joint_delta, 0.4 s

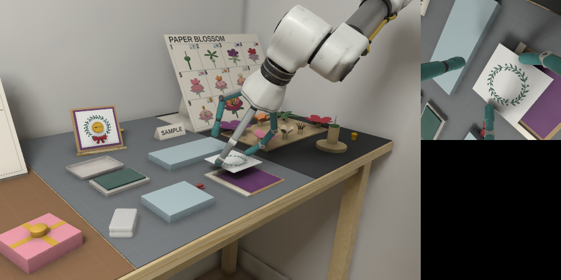R joints 72 45 -120 126 18 -73 -71, 505 -136 52, 51 -4 -86, -86 6 -51, 87, tips 0 -47 199, 46 23 200, -45 23 200. Torso joints 454. Base. Camera 44 435 329, 63 -70 -33, -73 -68 4

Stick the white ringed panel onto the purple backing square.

R492506494515485489508486t500500500i490498499m508498499 B500500500
